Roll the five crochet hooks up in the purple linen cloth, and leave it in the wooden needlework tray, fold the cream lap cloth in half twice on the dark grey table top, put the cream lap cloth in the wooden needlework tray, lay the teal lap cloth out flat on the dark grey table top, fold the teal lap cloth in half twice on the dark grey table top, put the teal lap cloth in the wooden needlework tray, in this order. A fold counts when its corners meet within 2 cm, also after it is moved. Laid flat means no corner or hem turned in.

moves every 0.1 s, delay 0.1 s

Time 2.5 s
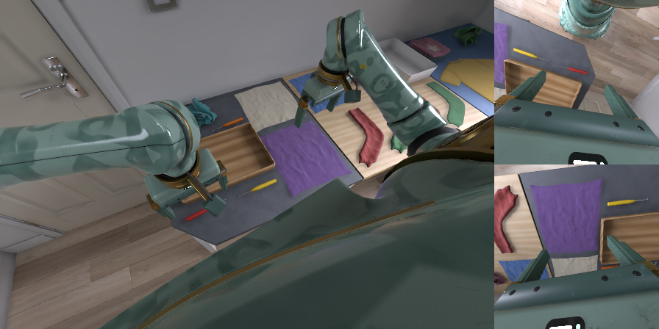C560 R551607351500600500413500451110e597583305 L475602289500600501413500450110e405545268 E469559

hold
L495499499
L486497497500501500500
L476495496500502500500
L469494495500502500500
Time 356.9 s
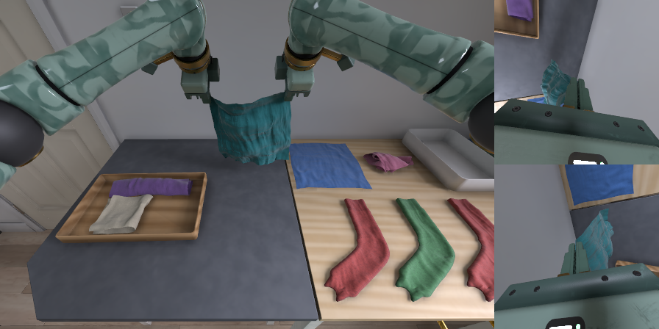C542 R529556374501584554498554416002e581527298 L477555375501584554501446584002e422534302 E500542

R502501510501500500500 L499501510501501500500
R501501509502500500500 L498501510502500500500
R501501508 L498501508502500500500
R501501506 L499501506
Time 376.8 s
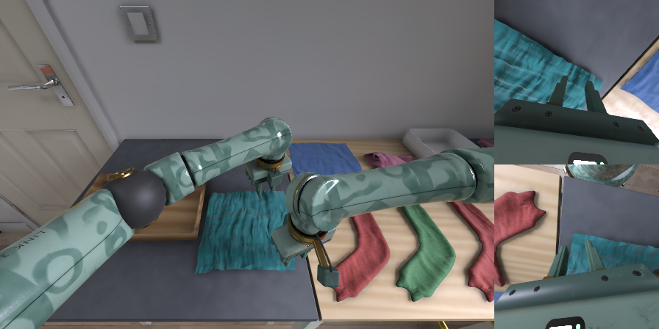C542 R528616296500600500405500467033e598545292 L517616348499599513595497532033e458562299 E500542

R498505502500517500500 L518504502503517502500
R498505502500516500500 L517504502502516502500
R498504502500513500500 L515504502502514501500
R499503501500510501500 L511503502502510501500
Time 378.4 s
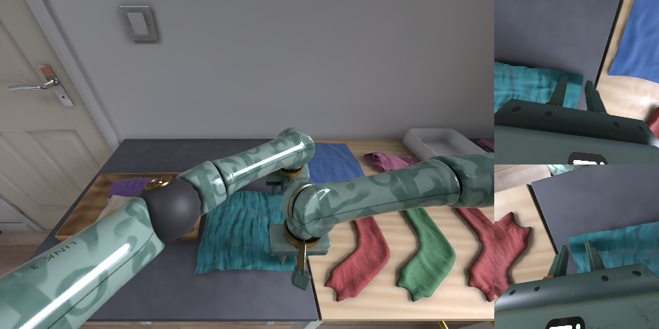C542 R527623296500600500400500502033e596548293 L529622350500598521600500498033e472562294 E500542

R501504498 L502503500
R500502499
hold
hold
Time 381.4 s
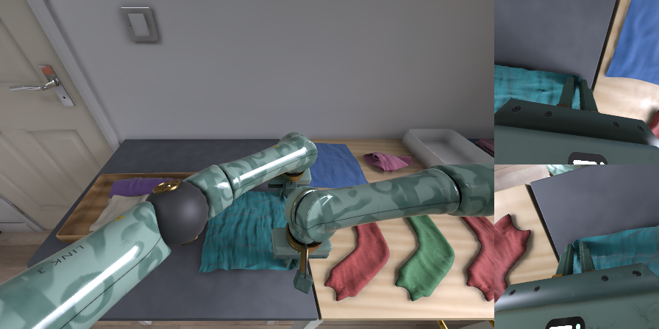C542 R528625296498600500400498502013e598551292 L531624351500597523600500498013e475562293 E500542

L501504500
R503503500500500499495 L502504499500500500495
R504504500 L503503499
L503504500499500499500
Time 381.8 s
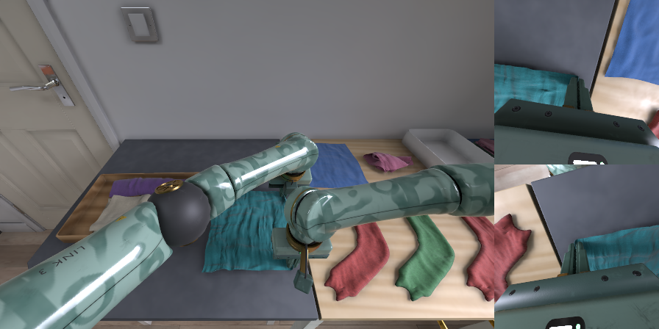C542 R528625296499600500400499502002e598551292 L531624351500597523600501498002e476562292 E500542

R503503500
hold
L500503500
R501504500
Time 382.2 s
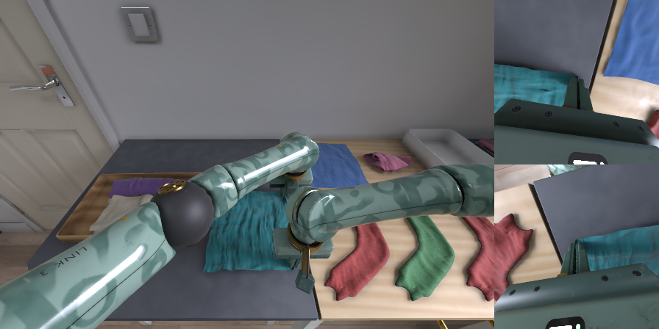C542 R529625296499600500400499502002e598551292 L532624351500597523600500498002e477561292 E500542

hold
L500504500
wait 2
R501499500 L499499499
R500494499 L498494499499499500500
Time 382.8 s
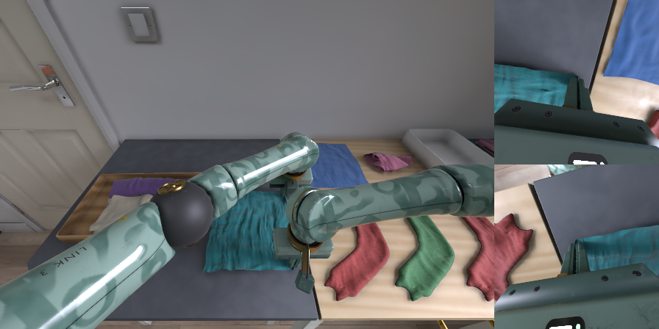C542 R528625296499600500400499502002e598551292 L532624351500597523600500498002e477562292 E500542

R498487499500500499500 L496487499498499500500
R496482499 L496482498498500499500
R494481499500500499500 L493481498
R492482499499500498500 L490483499498500499500
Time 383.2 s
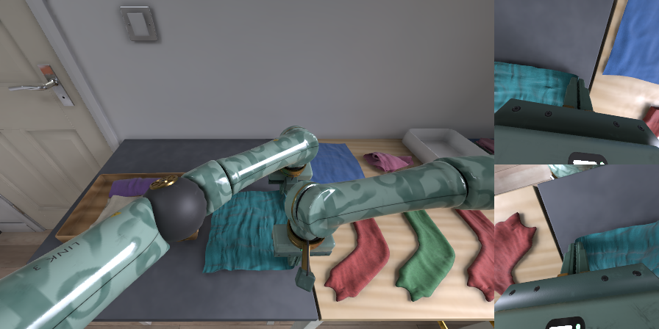C542 R528621296500600500400500502002e597547292 L530619351501598521600500498002e473561294 E500542

R489483499 L488484498498500498500
R487484499500500498500 L487485498498500497500
R486485499500500497500 L486486498498501497500
R486486499500500497500 L486487499498501497500
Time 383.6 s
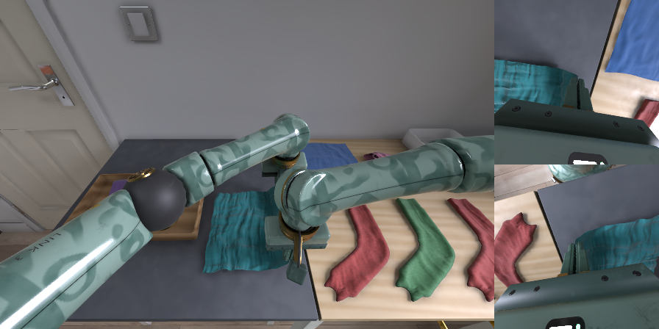C542 R524613296503600499400503502002e592541295 L526612350503598518600497498002e464560298 E500542

R485488499500500497500 L484489498499500497500
R483490499500500497500 L483491498499500497500
R481493499500500496500 L482493498498500497500
R481494499500500496500 L481495499498500497500
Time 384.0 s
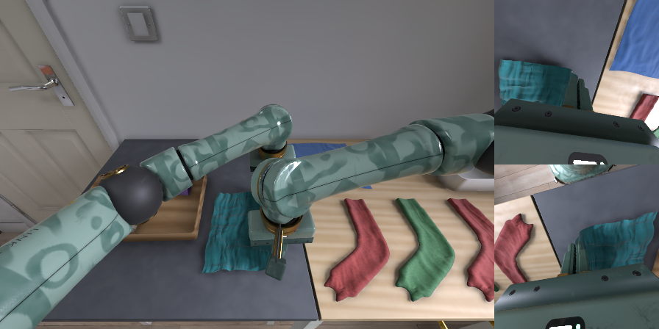C542 R517608296508600499400508502002e583535299 L519607350508598517600492498002e454561300 E500542

R482495498500500497500 L481495499499500496500
R482495498500500497500 L481496499499501496500
R482498499500500496500 L482499498498501496500
R481502499500500496500 L482502499498500496500
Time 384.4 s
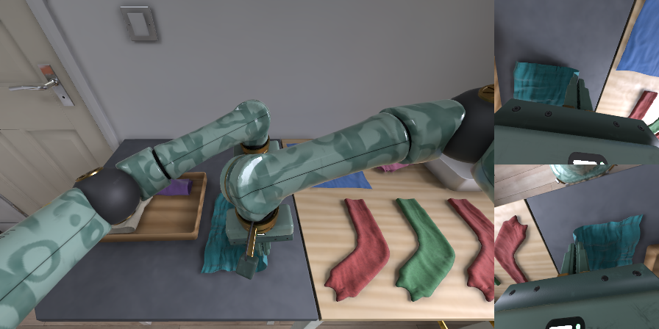C542 R509606296513599499401513502002e571531301 L511605350514598515599487497002e444563301 E500542

R481504499500500497500e475505502 L482504499499500496500
R482505499500500497500 L482505498499501496500
R483507499500500496500 L482507498498501497500
R483508499500500496500 L483508499498500497500
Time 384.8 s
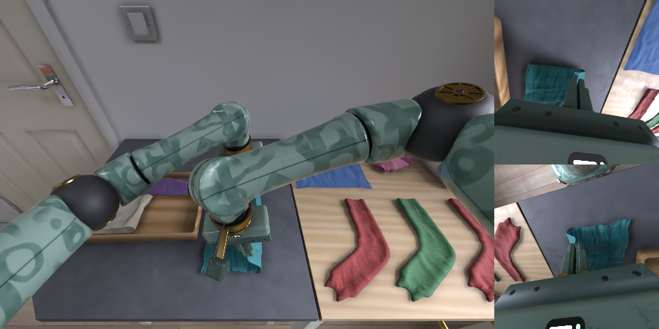C542 R501607296519598499402519502002e559532302 L503607350520597512598480497002e434566300 E500542

R485511499501500497500 L484510499499500497500
R486513499501500497500 L486512499499500497500
R487513499500500497500 L487513499499500497500
R488513499500499498500 L488514498499500497500
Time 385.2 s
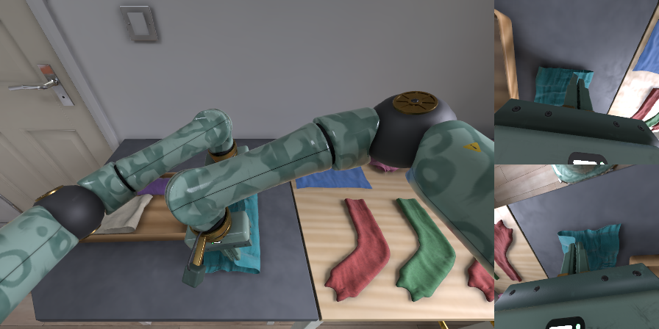C542 R494612296525597499403525502002e549534301 L496611350524597510597476497002e427570298 E500542

R490511499500499498500 L490511498499501498500
R493508499 L493508499499500498500
R496504499 L496504500499500499500
hold
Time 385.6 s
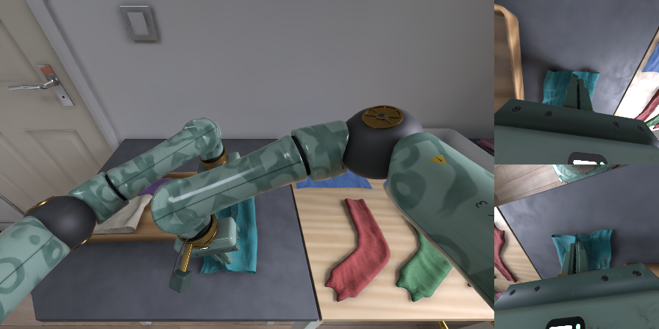C542 R490617295528596499404528501002e542538300 L491617349528596508596472498002e423574295 E500542

R500500499 L500499499
hold
hold
hold
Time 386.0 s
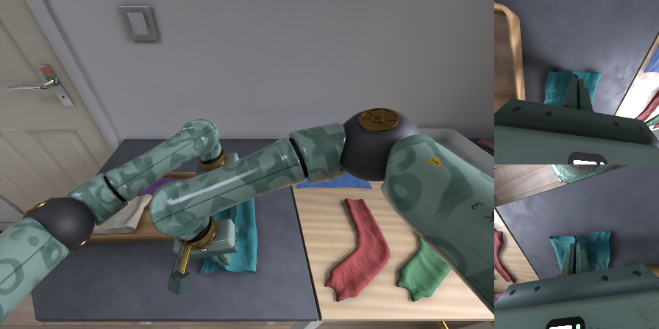C542 R490617295527596499404527501002e542538300 L491617349528596508596472497002e423574295 E500542

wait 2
R498500500 L499501500
R497502500 L497502499500500501500
R495504500500501501500 L496503499
R494504500 L495503499500500501500
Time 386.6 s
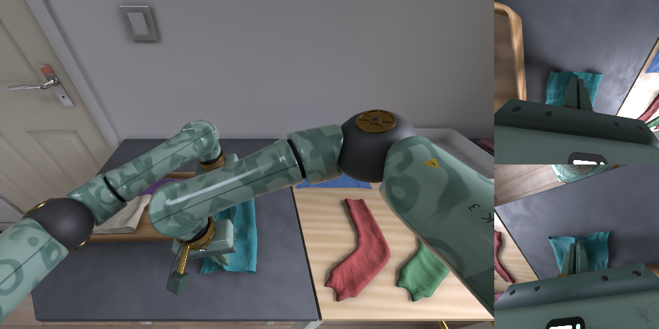C542 R489618295527596499404527501002e541539300 L490617349527596508596473497002e423574295 E500542

R493504500501500501500 L495504498499500501500
R493504499501500502500 L495505498499500502500
R493505499 L495505499499500502500
R493505500500500503500 L495504499499500503500
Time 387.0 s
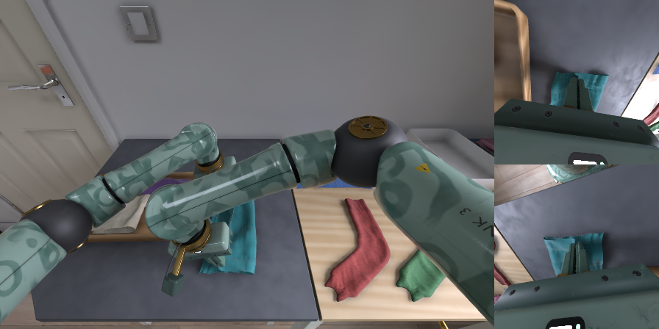C542 R485620296525597500403525502002e539541299 L488620349525597507597475498002e422575295 E500542

R494505500500500504500 L494505498499500504500
R495505500500500504500 L495505499499500504500
R495505500500500504500 L497505499499500504500
R496504500501500503500 L498503499500500503500
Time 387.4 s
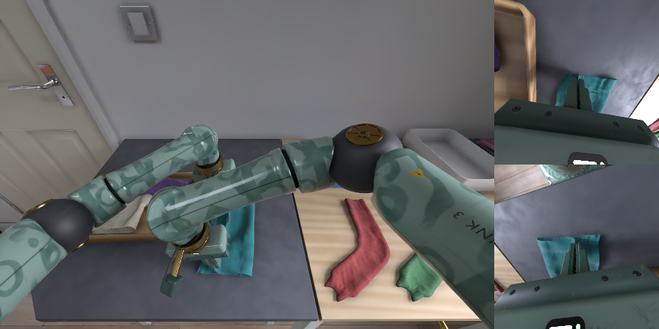C542 R483622296520598499402520502002e539543300 L486622349520598505598480498002e422574295 E500542

R498502499500500502500
R499500499500500501500 L499500499
hold
hold
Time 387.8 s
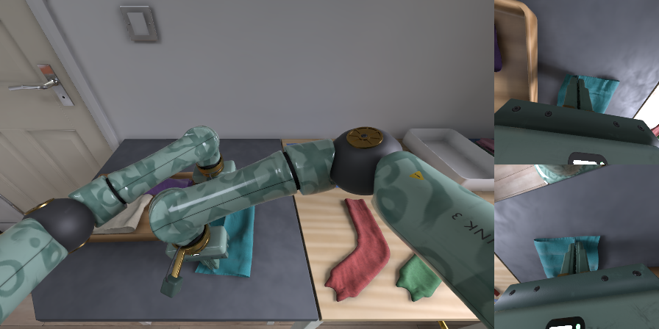C542 R482623296518598500402518502002e540545300 L485623348518598506598482498002e423574295 E500542

hold
R498500499500500500511 L498499500500500500511
R496500499 L496499500
hold
R499499500 L499500499
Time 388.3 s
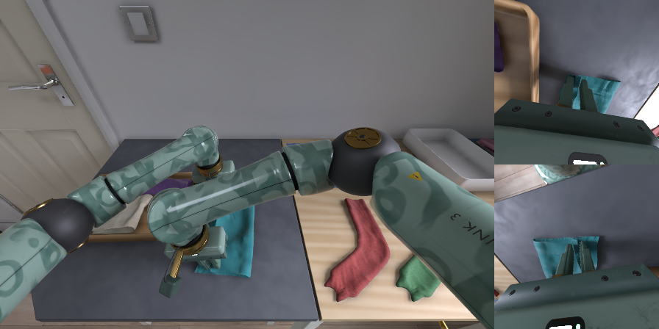C542 R481623296518598500402518502013e539545299 L484623349518598506598482498013e422574295 E500542

R500499500
hold
hold
R498500499500500502500 L498499500499501502500
R496500499500500504500e506507501 L496499500499501505500
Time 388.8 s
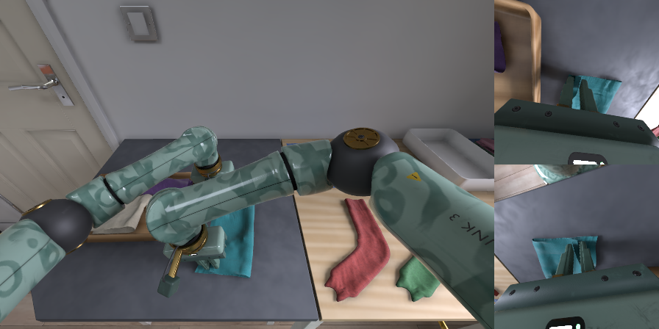C542 R481623296518598500402518502013e539545299 L484623348518598505598482498013e422575295 E500542

R494500499500500506500 L494500499499500507500
R493500500500500507500 L492500499499500507500
R492500500500500507500 L492500500498500507500
R492500499500500506500 L492500500498500506500
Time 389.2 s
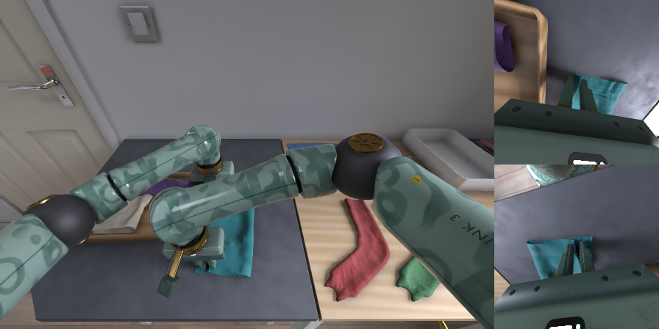C542 R479624296510600500401510502013e542548300 L481623349509599504600491497013e424573296 E500542

R493500499500500504500 L493500499499500504500
R493500499500500503500 L493499499499500503500
R492499499500500502500 L493499499499500502500
R493499499500500502500 L494499500499500502500
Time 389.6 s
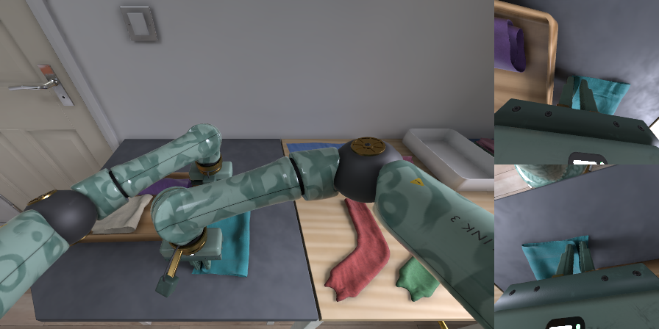C542 R475624296503600500400503502013e543549300 L478623349502600502600498498013e424571297 E500542

R495500499500500502500 L494500499499500502500
R496500500 L496500499499500501500
R498500500501500501500 L498500500499500501500
L499499500
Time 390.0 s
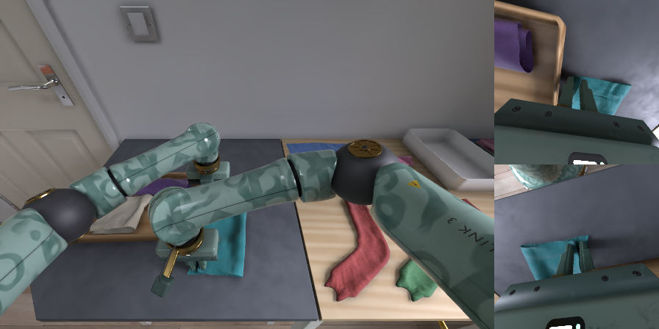C542 R473624296501600500400501503013e542550300 L476623348500600500600500497013e424570297 E500542

hold
R500499500
hold
R500496499 L500496499
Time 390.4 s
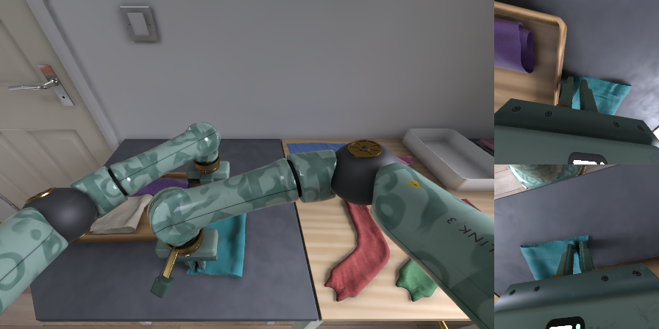C542 R473624296500600500400500503013e542550300 L476623349499600500600501497013e424570297 E500542

R500492499499499500503 L500493499500500499503
R500489499 L500490500500499499500
R501488499500498500513 L501489500500498500513
R504487499500497500500 L503487501501497500500
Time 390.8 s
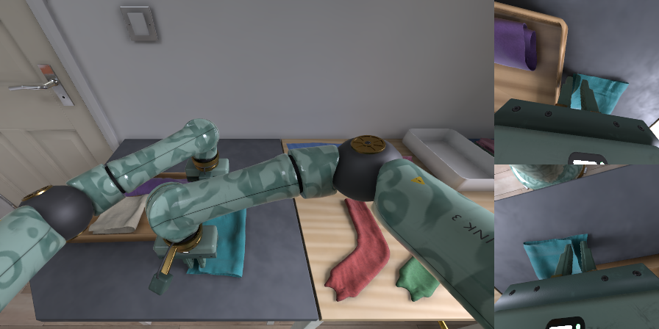C542 R473620296500600500400500501028e542548300 L476620349500600500600500499028e424569298 E500542

R506487499500497500514 L505487501500497500514
R507488498500496500500 L506488501500497500500
R507489498500496500507 L506489502500496500507
R506490498500497500500 L506490501500496500500
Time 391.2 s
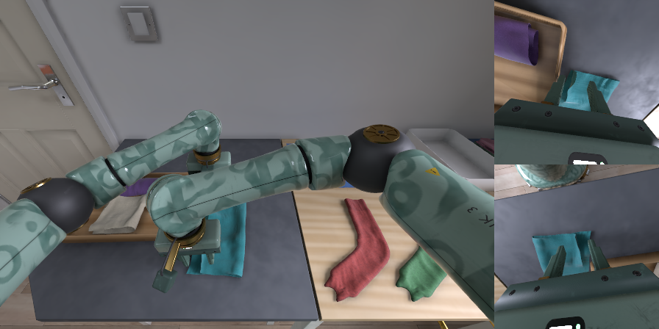C542 R475615295500600500400500496050e545545301 L478615349500600500600500503050e425566299 E500542

R505493498500498500500 L504492500500497500500
R503496499 L502495500
hold
L500500500
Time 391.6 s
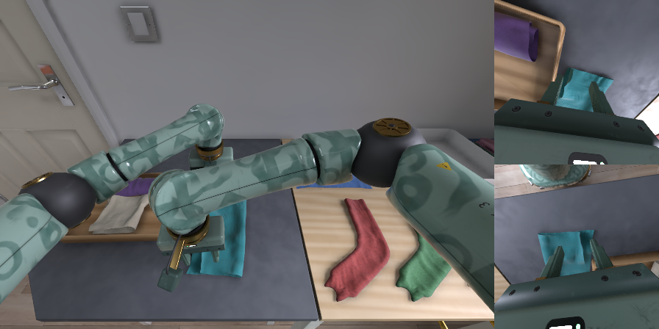C542 R477613295500600500400500493050e547543301 L479612350500600500600500507050e426564300 E500542

hold
hold
R503501500 L503501499500501500500
R506503500500501500500 L506503498
R509505501500502500500 L509505497500502500500
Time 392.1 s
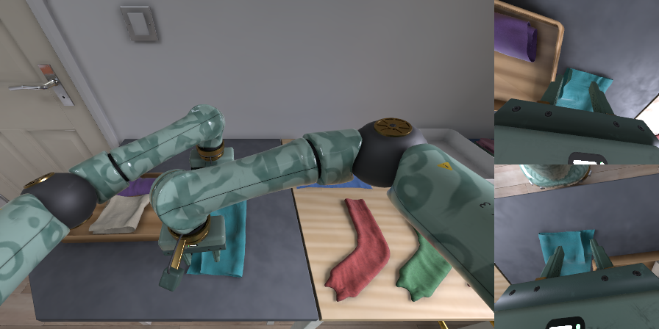C542 R478613295500600500400500493050e548543301 L480613350500600500600500506050e427564300 E500542

R510506501500503500500 L511505496500503500500
R510507502500503500500 L512506496500503500500
R511507502500503499500 L512507496500503500500
R512507501500503499500 L512507495500503500500
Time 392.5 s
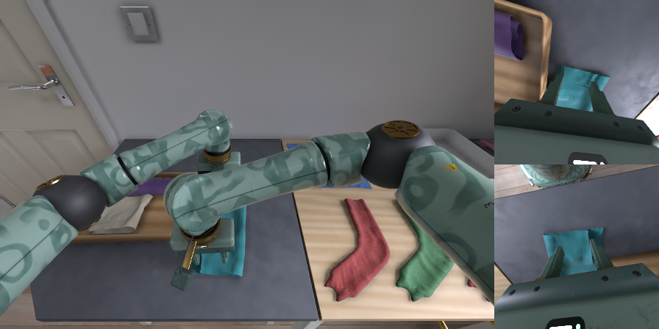C542 R482616296500600500400500498050e551544302 L485616348500600500600500502050e430566300 E500542

R511507501501502500500 L512506495500503500500
R509507502501502500500 L510506497
R507507501 L509507497501502500500
R504508501500501500500 L506508498
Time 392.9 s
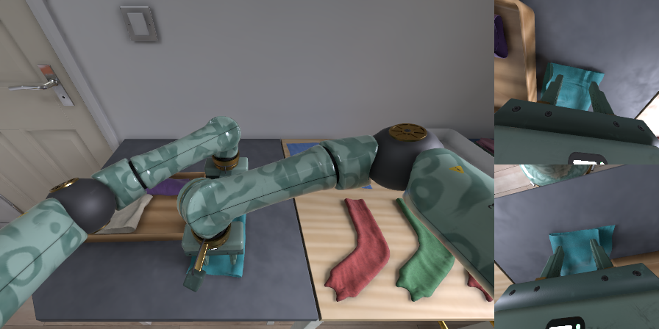C542 R486620296501600500400501501050e555546302 L490619346500600500600500498050e434568300 E500542

R503508501 L504507498
R502507501 L503507498
R502507500 L503507499
R501506500 L503506499
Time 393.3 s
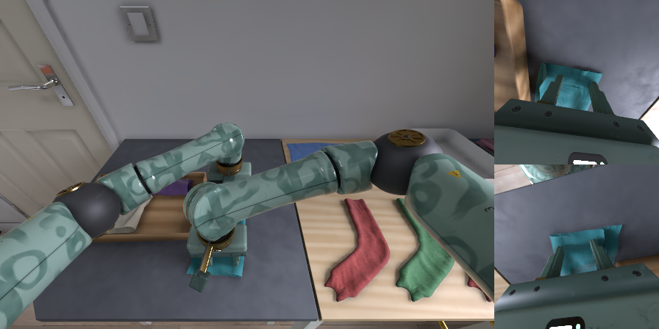C542 R487623297500600500400500502050e556548302 L491622346500600500600500498050e435569299 E500542

R501504500 L502504499
hold
L500500500
L500500500
hold
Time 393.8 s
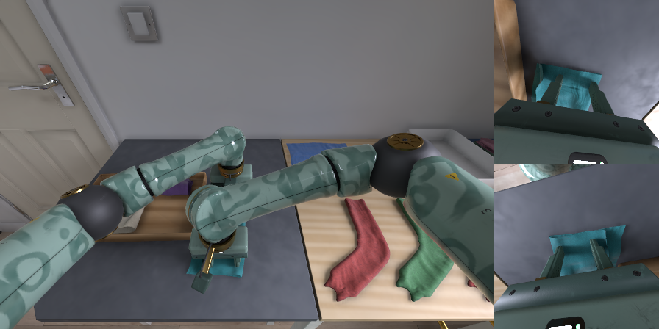C542 R488624297500600500400500502050e557549302 L492624346500600500600500498050e436570299 E500542

hold
R500500499
R500501499 L500501499
R500502500
L500501500
R502501500 L501502500
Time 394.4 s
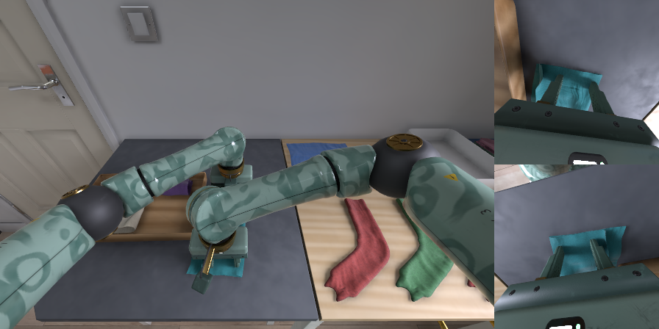C542 R488625297500600500400500502050e557549302 L492624346500600500600500498050e436570299 E500542

R505502500 L503501499
R508502500 L506501499
R511502500 L508501500
R513502500 L509501500
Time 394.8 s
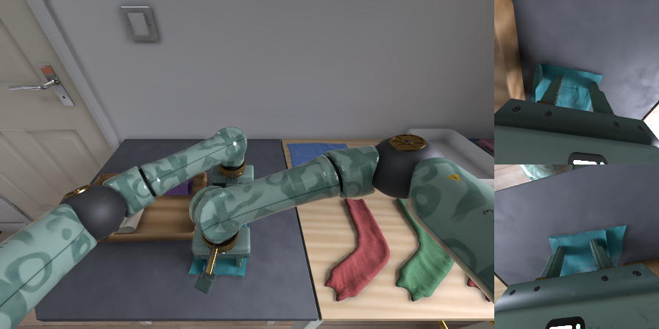C542 R489625297500600500400500502050e558550302 L493624346500600501600500498050e437570299 E500542

R514502500 L510501499
R515502501 L510501499
R514501501 L511501500
R514501501 L511501500
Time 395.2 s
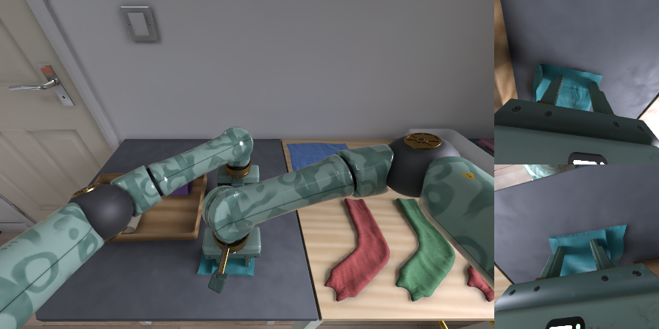C542 R495625297500600500400500502050e564549302 L497624346500600500600500498050e441570299 E500542

R514502500 L510501500
R512501500 L508501500
R510501500 L507501500
R506501500 L505501499
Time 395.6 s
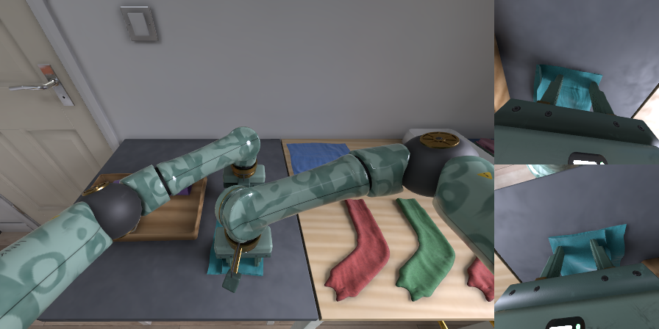C542 R500625297500600500400500502050e569548302 L500624346500600500600500498050e444569299 E500542

R503501500 L503500499
R502501500
hold
hold
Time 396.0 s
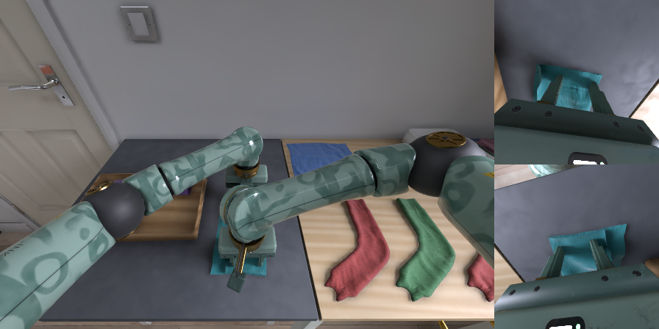C542 R502625297500600500400500502050e570548301 L502624346500600500600500498050e446569299 E500542

hold
R500499500 L500498500
R500495500 L500494500
R500492500 L499490500
R499489499500500500496 L498489500499500500496
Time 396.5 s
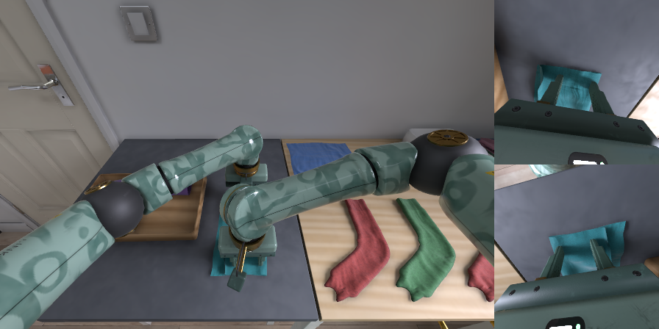C542 R502624297500600500400500502050e570548301 L502623346500600500600500498050e445569299 E500542

R496489499 L495490501
R494491498500501500494 L493491501500500500493
R492493498 L490493501
R491494497500500500493 L489494502500500500494
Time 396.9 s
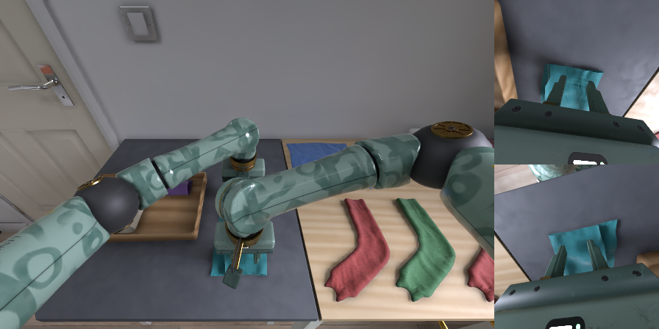C542 R500620297500600500400500503040e569544302 L499619346500600500600500498039e443567300 E500542

R491494497 L489495502
R491495498500500500497 L489496502500500500497
R491496498 L490497501
R493497498 L493497501
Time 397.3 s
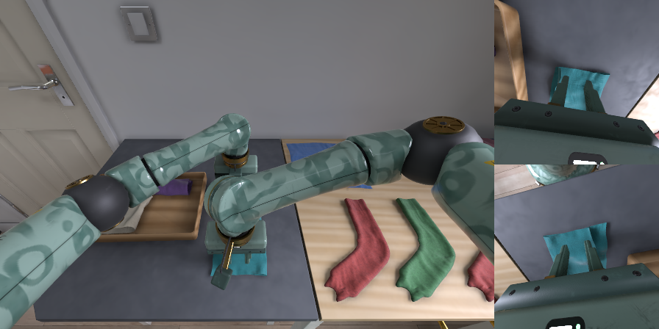C542 R496618296500600500400500502030e565543302 L494617347500600500600500498030e439566300 E500542

hold
R499499499 L499499500
hold
hold
R498500499 L497500499
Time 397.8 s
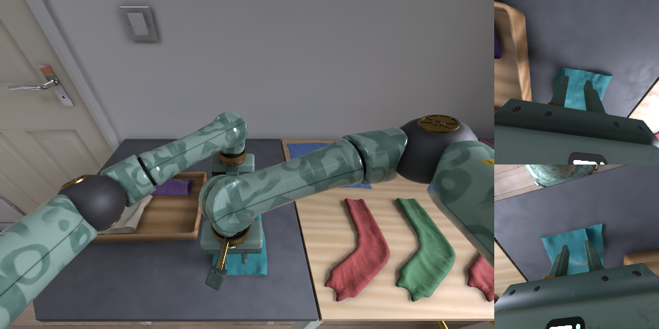C542 R495617296500600500400500502030e563542302 L493616348500600500600500498030e438566300 E500542

R495500498500500500497 L494501499
R492501497 L492502499
R490502496 L490502498500500500497
R491502496 L490502498
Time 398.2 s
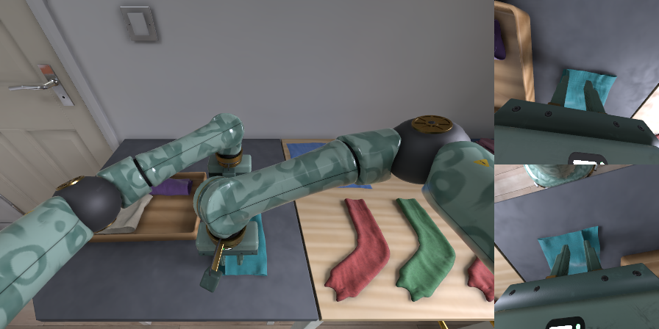C542 R491618295500600500400500502027e560543302 L490617348500600500600500498027e435567300 E500542

R492502497 L490502499
R494504498 L492503500
R496505498500499500497 L495504499
R498506499 L498505499
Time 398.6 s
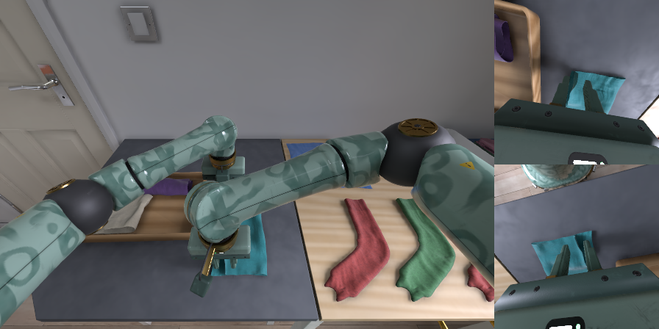C542 R489619294500600500400500502027e558543302 L487618348500600500600500498027e432568299 E500542

R500506499 L499506499
R500506499 L500506500
R500506500 L501506500
R500505500 L501505499
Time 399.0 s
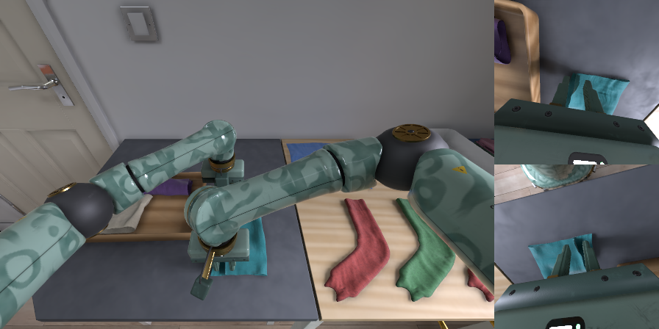C542 R489622294500600500400501501024e557546302 L486621348500600500600500498027e432569299 E500542

R500504499 L500504499
R500502499
hold
hold
R500499499500500501494 L500499500500499500491
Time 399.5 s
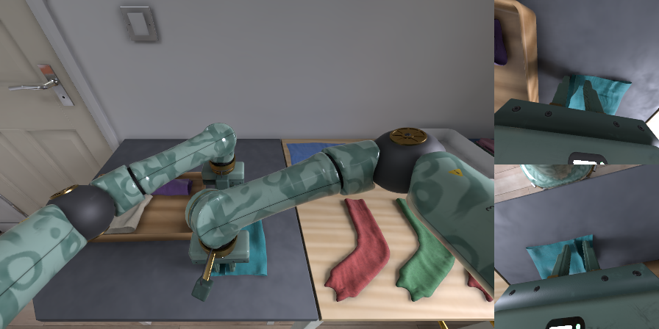C542 R489623294500600500400500501024e557547302 L486623347500600500600500498027e432570299 E500542

hold
hold
hold
R500500500500500499482 L499500499500501500482
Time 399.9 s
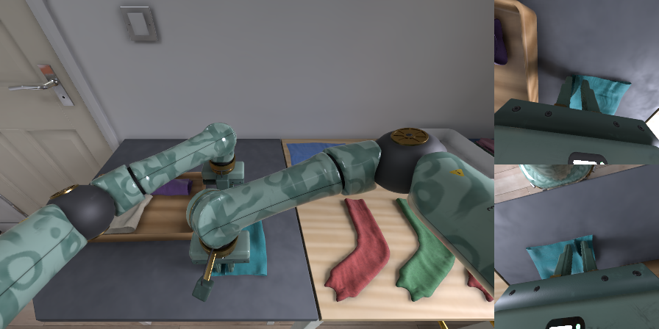C542 R489623294500600500400500501018e557547302 L486623348500600500600500499018e432570299 E500542

hold
L498499499
hold
L500499500
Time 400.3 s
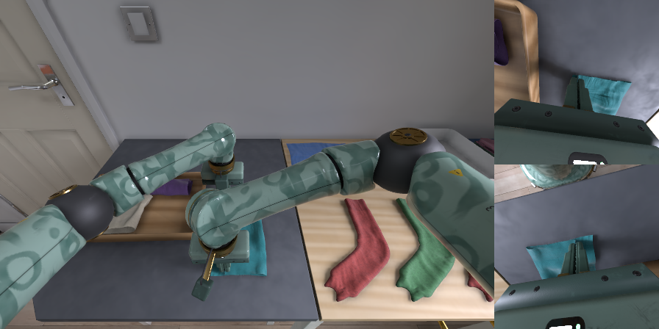C542 R489624294500600500400500501002e557547302 L486623347500600500600500498002e432570298 E500542

hold
hold
hold
R501497499 L501497499
R503494499501501498500 L503495499500499499500
